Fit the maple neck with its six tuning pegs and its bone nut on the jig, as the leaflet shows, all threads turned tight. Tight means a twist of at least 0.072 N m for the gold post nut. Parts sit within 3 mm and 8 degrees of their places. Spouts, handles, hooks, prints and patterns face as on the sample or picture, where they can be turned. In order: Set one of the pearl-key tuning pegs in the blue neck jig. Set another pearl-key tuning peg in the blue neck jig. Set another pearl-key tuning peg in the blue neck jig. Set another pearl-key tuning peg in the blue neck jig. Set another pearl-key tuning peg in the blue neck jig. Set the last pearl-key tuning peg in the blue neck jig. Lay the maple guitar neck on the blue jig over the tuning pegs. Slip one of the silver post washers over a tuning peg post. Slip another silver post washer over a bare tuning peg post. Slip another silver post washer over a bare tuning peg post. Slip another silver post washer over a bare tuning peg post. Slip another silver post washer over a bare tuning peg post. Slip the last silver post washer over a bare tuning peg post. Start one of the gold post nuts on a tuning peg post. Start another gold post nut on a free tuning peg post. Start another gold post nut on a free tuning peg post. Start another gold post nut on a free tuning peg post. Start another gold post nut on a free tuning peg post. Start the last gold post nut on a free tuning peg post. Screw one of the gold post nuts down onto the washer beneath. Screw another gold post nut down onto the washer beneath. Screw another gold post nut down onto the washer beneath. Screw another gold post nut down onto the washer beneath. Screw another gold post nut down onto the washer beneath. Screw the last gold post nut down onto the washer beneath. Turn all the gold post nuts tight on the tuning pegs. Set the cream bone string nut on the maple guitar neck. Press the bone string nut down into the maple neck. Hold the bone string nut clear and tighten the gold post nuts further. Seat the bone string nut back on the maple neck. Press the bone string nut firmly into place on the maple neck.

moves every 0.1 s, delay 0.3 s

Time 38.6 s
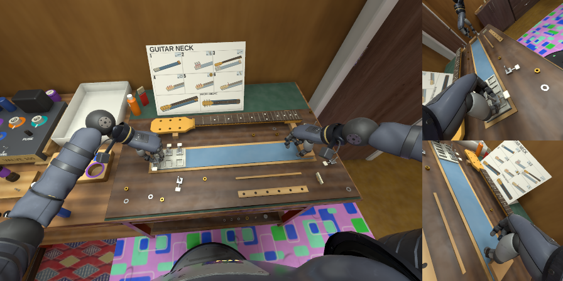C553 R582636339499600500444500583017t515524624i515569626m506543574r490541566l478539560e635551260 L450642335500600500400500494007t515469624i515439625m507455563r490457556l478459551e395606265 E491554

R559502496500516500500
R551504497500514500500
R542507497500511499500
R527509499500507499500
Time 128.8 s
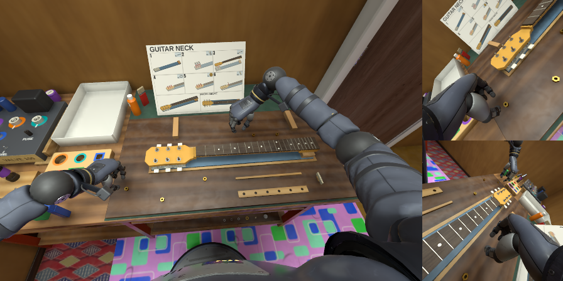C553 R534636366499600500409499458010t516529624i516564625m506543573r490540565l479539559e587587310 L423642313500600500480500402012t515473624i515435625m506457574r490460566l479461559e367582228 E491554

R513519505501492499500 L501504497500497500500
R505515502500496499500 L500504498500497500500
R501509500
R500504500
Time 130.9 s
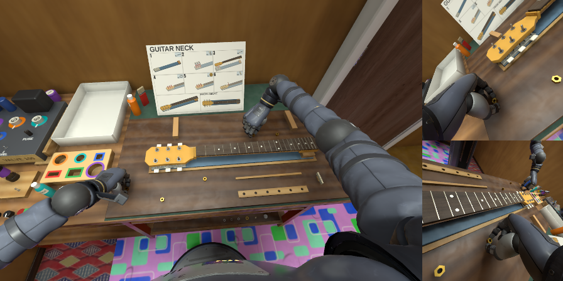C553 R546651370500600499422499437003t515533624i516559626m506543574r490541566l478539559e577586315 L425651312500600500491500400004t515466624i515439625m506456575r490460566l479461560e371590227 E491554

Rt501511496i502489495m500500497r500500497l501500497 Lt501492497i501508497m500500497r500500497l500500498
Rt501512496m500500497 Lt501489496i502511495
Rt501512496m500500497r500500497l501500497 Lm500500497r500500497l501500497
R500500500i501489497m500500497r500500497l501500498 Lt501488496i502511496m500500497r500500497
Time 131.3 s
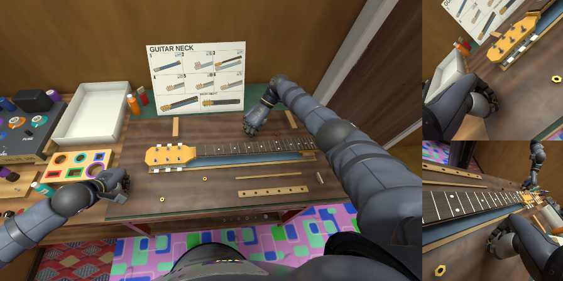C553 R546651370500600499422499437001t515534624i516557625m506544573r490541565l479539559e577586315 L425651312500600500491500400002t515465625i516441626m506456574r490460566l479461560e371590227 E491554

R500495499m500500497l500500498 L500497500m500500497r500500497l501499498
R499488498m500500497r500500497l500500498 L501491501m500500497r500500497l500500498
R496478494501499500500 L504483505500497500500
R492468488m500500497r499501497l500501498e525495493 L507477510500493500500t501489497m500500497r500500497l500500498
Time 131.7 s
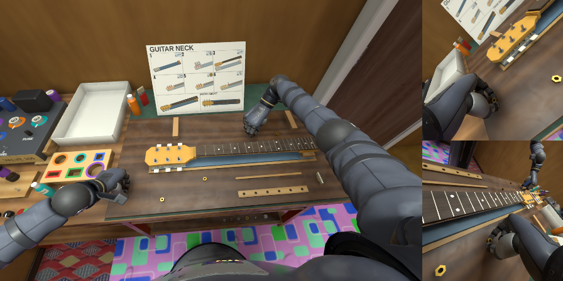C553 R547651370500600499422499437000t515535624i516558626m506544569r491540561l480539555e578586315 L425651312500600500491500400000t515464624i516442625m506456570r490460562l479461556e371589227 E491554

R486460478500498500500 L512471518500487500500e511518524
R479458469499498500500 L518467526500482500500m500500497r500499498l500499498
R472468459499497500500m500501498r500501498l500501499 L524472536500475500500
R469481453499497500500 L528480543499470500500m500500497r499499499l500499498
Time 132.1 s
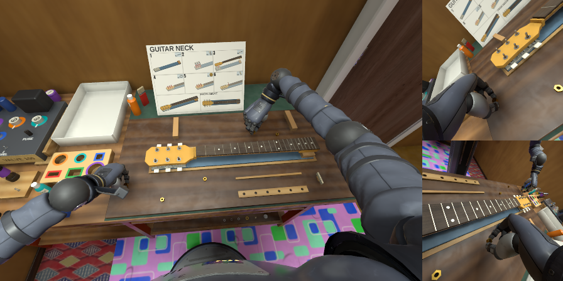C553 R544640366500600501423501436001t515535624i516558626m506544566r490541558l479540553e587585311 L427643315500600500499500400000t515464624i516442625m507456567r490460559l479460554e373593232 E491554

R469492454499497501500 L531490546499469501500
R473498460499497501500 L530497544500470501500m500499498r499499499l500499499
R480501471t502510497m500500499r500501499l500501499 L526502536500474501500
R487502482 L519505527500480501500
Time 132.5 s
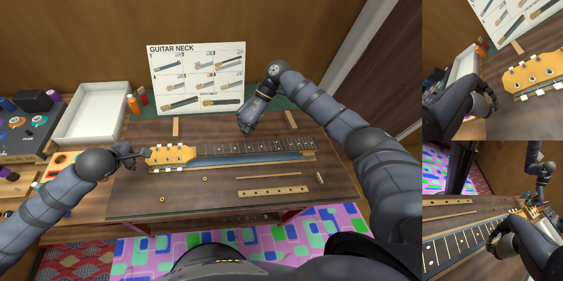C553 R532627349501600501426501433001t515535624i516558626m506545564r490542556l478541552e594588306 L438632330501600500536499407001t515464624i516442625m507455564r490459557l478459552e394610257 E491554

R494501492 L512507518501487501500r500499499
L507507510501493500500
R499501500 L503505504500497500500
hold
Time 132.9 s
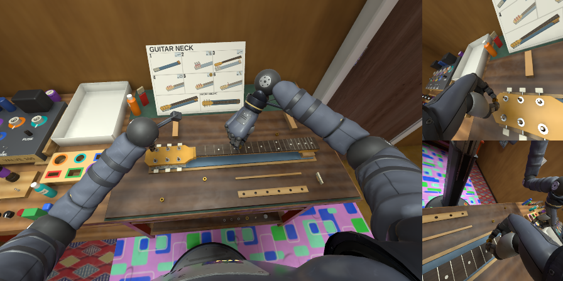C553 R524627338500600500427500431001t516535624i516557626m507545563r490543556l478542551e594590304 L448632344500600499566500425001t515464624i516442625m507454562r490458556l478458551e412613272 E491554

R500501500500499500500
hold
hold
hold
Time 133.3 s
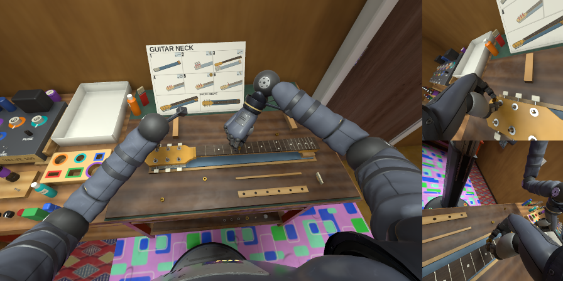C553 R524627338500600500428500431001t516535624i516557626m507545563r490543556l478542551e594590304 L449634346500600500569500428001t515464624i516442625m507454562r490457556l478458551e414613273 E491554

L499504500t502485495i502514495
L498507499i502515495
L499509499e496500498
L500508500
L500509500
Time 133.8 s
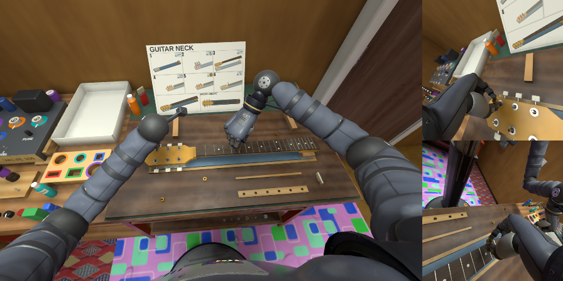C553 R524627338500600500428500431001t516535624i516557626m507545563r490543556l478542551e594590304 L449635346500600500569500428001t515464624i516442625m507454562r490457556l478458551e414614272 E491554

L500511499
L500509499
L499506500500501500500
L499503500500510500500
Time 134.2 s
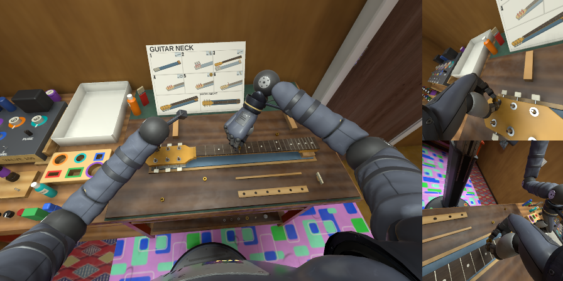C553 R524627338500600500428500431001t516535624i516557626m507545563r490543556l478542551e594590304 L449638346500600500569500428001t515464624i516442625m507455562r490457556l478458551e413614271 E491554

L499502500500522500500
L499502500500535499500
L499503500500545499500e458483484
L499503500500550499500
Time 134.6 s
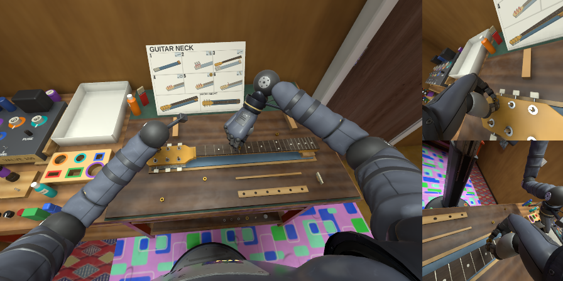C553 R524627338500600500428500431001t516535624i516557626m507545563r490543556l478542551e594590304 L448640346499600500557500418001t516464624i516442625m507455562r490457556l478458551e409613269 E491554

L499503500500551500500
L500503500500551500500t499484494
Rt500510497i502488495 L500503500499550499500
L499503500499549499500
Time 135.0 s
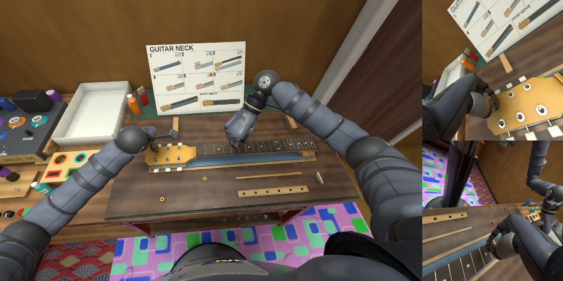C553 R524627338500600500428500431001t516535624i516557626m507545563r490543556l478542551e594590304 L449640346500600500500500400001t517464624i516442625m507455562r490457556l478458551e392605264 E491554

L499503500500547499500e489475515
L499503500500546499500
L499503501499546499500
L499503501499548500500
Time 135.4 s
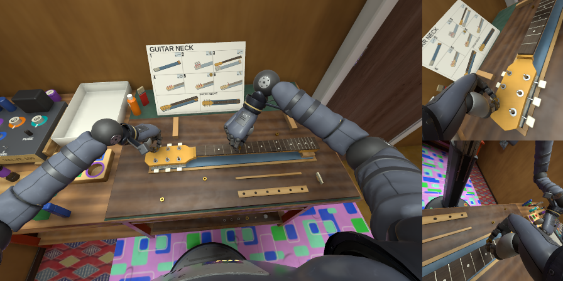C553 R524627338500600500428500431001t515534624i516557625m507545563r490543556l478542551e594590304 L449640346499600500433500425001t516464624i516442625m507455562r490457556l478458551e384594267 E491554

L500503500499550500500
L500503500499545500500
L500503500499535500500
L500503500500522500500
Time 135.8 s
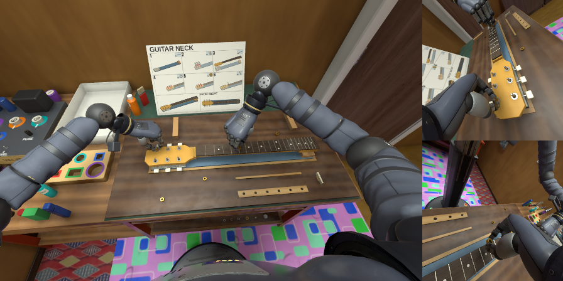C553 R524627338500600500428500431001t515534624i516557625m507545563r490543556l478542551e594590304 L448640347500600501401500484000t516463624i516441625m507455562r490457556l478458551e390590278 E491554

hold
R499501499
hold
Lt499486495
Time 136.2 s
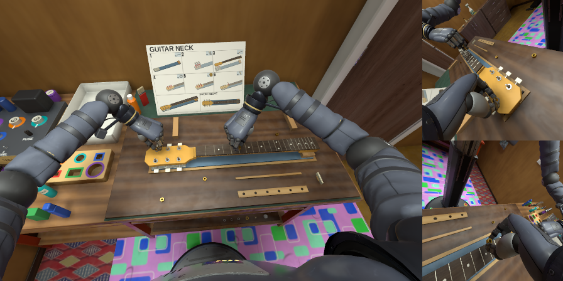C553 R524627338500600500428500431001t515534624i516557625m507545563r490543556l478542551e594590304 L449640347501600501404500527000t516463624i516442625m507455562r490457556l478458551e395588285 E491554

R497502501 Lt499493498i501507498
R492502502 Lt500501500i500499500
R482503503 Lt500501500i500498500
R472504505 L499502500t500502500i500497500
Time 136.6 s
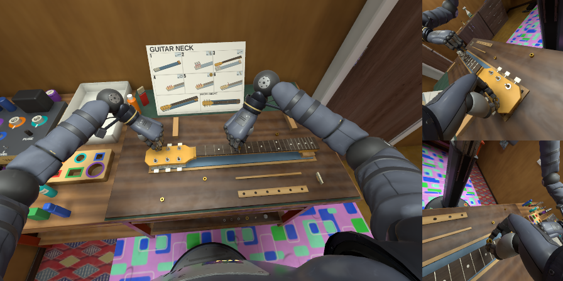C553 R524627338500600500428500431001t515534624i516557625m507545563r490543556l478542551e594590304 L449640347501600501404500528000t516464624i516442625m507455562r490457556l478458551e396588285 E491554

R461506507 L499498500t500503500i499496500
R452507508 L500493500t499505500i499495500m500501503r500501502l500501502
R447508508 L499488499500497500500m500500504r500501504l501503503
R446507509 L496485497500492500500t499501500i500501500m500501505r500503505l501502505
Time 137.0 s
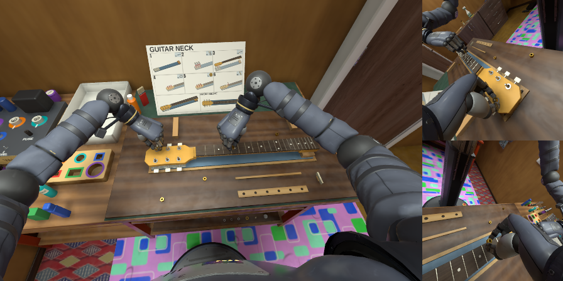C553 R515628339500600500428500431001t515534624i516557625m507545563r490543556l478542551e584592308 L448640347500600501404500528004t516466624i516439625m507455562r490457556l478458551e395588285 E491554

R446507508t502511497i502490497 L491485493500483500500t500502500i500499500m500501507r500501506l500501503
R446507508 L485486489500473500500t500502500l500500502
R451507507 L481489485500465500500m499499504r500499503l500500502e465495460
R458506506 L479491484500460500500m499500502r500500502e464491455
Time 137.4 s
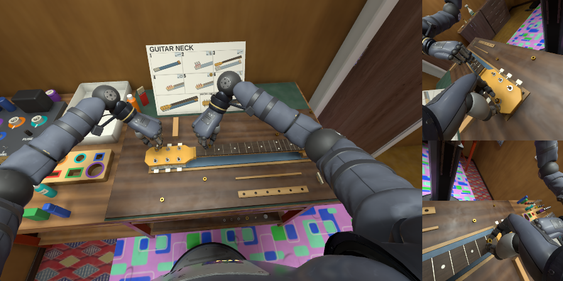C553 R492631343500600499428500431001t515534624i516557625m507545563r490543556l478542551e564592314 L447634346500600501402500519009t515470624i515436626m507456567r490460561l479461555e390587281 E491554

R470504504 L478494483500457499500m500500502r500500502l501500502
R482503502 L479496483500457499500l501500502
R492502502 L479499483499457500500m500500502
L479501483499457500500
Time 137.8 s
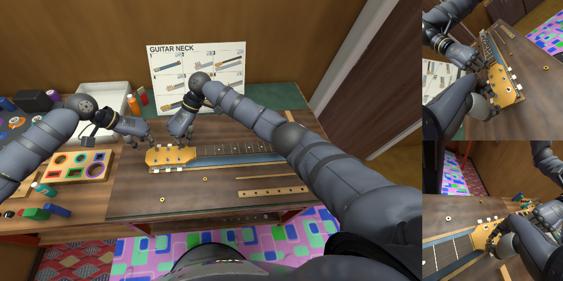C553 R473634347501600499428500431001t516535624i517557626m507545563r490543556l478542551e546589317 L439629340499600501406500467012t515472624i515434625m506456572r490460565l478461557e376584263 E491554

L479501484500457500500
R500501500 L479501484500457500500
L480501486500461500500
L483501488500467500500
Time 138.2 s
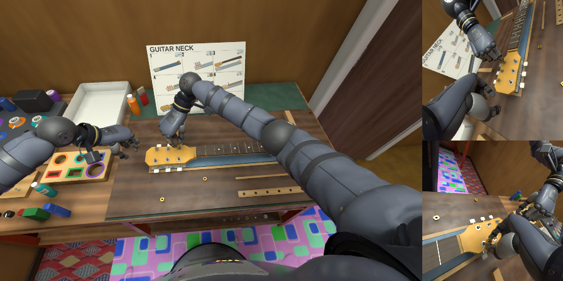C553 R469634347500600500428500431001t516535624i517557626m507545563r490543556l478542551e543588317 L429629333500600500444500417012t515472624i515434625m506456574r490459566l479461559e368579247 E491554

L487501492500475500500
L492501495500484500500
L496501497500491500500
hold
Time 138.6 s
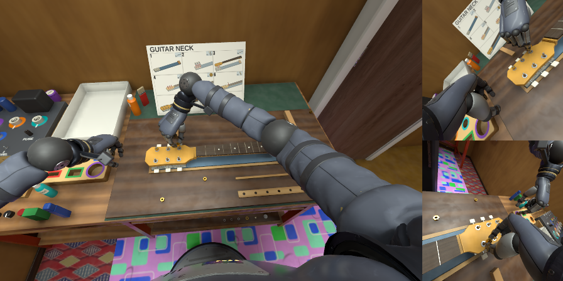C553 R469634347500600500428500431001t516535624i517557626m507545563r490543556l478542551e543588317 L421628327500600500497500400012t515472624i515434625m506456574r490459566l479461559e366579241 E491554

hold
hold
R500504500t502514495i502485494
R500506501t502515495
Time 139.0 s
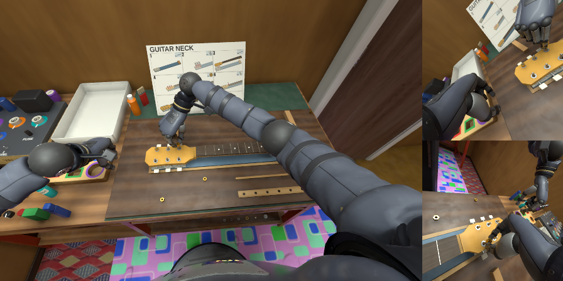C553 R469634347500600500428500431001t516535624i517557626m507545563r490543556l478542551e544588317 L420628326500600500505500400012t515472624i515434625m506456574r490459566l479461559e367580241 E491554

R500508501t502516495i502484494
R500508500
R500509500
R500510500
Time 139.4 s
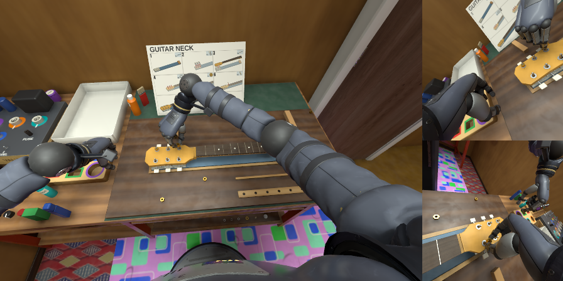C553 R469636348500600500428500431001t516535624i516557625m507545563r490543556l478542551e543589316 L420629326500600500505500400012t515472624i515434625m506456574r490459566l479461559e367580241 E491554

R501509500
R501506500500502500500
R500503500500512500500e514505499
R500502500500524500500
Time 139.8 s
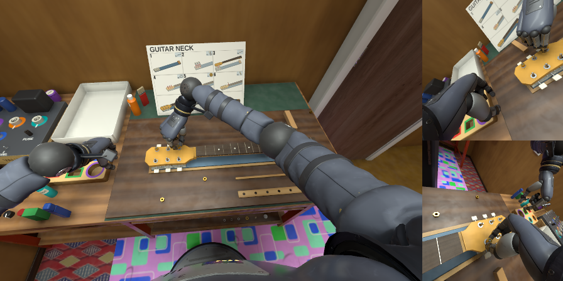C553 R469640348500600500428500431001t516535624i516557626m507545563r490543556l478542551e542590316 L420629326500600500505500400012t515472624i515434625m506456574r490459566l479461559e367580241 E491554

R501502500500537500500
R502502500500548500500
R501502500500553500500
R501502500500554500500e524525478
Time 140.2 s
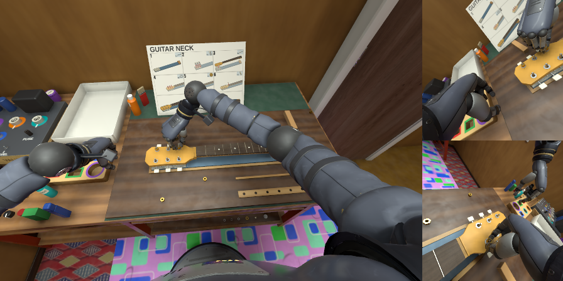C553 R469640348501600500409500458001t516535624i516557625m507545563r490543556l478542551e552594314 L420628326500600500505500400012t515472624i515434625m506456574r490459566l479461559e367580241 E491554

R501502500501553500500
R501502500501553500500
R501503499501554500500
R500503499500555500500
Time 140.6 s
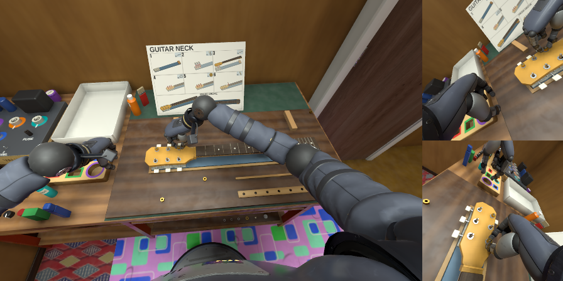C553 R470640348500600500409501542001t515535624i516557626m507545563r490543556l478542551e562604305 L420629326500600500505500400012t515472624i515434625m506456574r490459566l479461559e366580241 E491554

R500502500500556500500
R500502499500555499500
R500502499501547499500
R500502499501535499500e468501493
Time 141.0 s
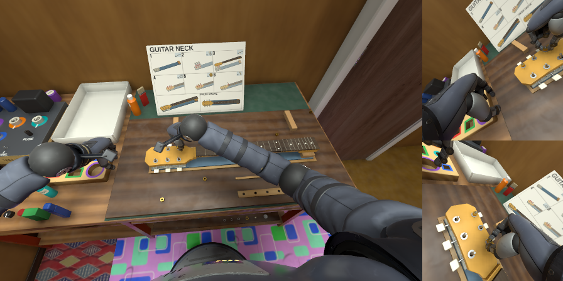C553 R470640348499600499458500591001t515535624i516557625m507545563r490543556l478542551e553613296 L420629326500600500505500400012t515472624i515434625m506456574r490459566l479461559e366580241 E491554

R500502499500521499500
hold
hold
hold
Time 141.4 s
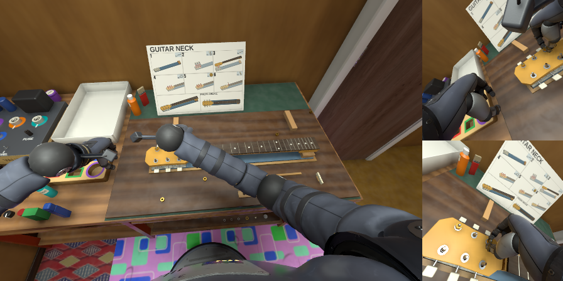C553 R470640348499600500509500600001t515535624i516557626m507545563r490543556l478542551e540615292 L420628326500600500505500400012t515472624i515434625m506456574r490459566l479461559e367580241 E491554

Rt502510497i502491497e501498504
Rt500502500i500498500
Rt500499500i500501500e503496505
Rt500498500i499502500
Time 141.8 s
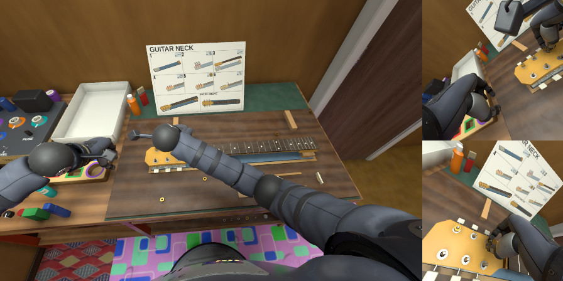C553 R470640348500600500511500599001t515535624i516557626m507545563r490543556l478542551e540615293 L420628326500600500505500400012t515472624i515434625m506456574r490459566l479461559e367580241 E491554

Rt500496499i499503499
Rt500495500i499506500m500500502r500499502l500499501
Rt500495500i499507500r500497503
Rt501497500i499507500m500499507r500498506l501498505
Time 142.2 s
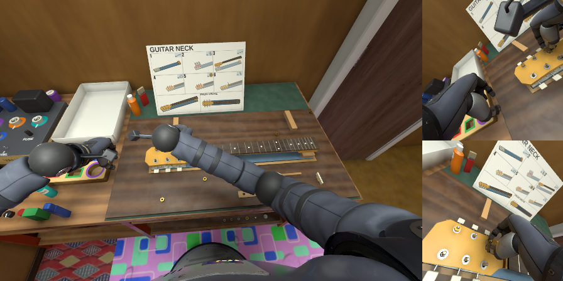C553 R470640348500600500511500599005t514532624i516559625m507545563r490543556l478542551e541614294 L420629326500600500505500400012t515472624i515434625m506456574r490459566l479461559e367580241 E491554

Rt501497500i500502500m500497506r500499504l501499504
Ri500499500m500499506r500500503l501499506
R500501500m500500505r500501504
Rr500500504l500499504e502498504
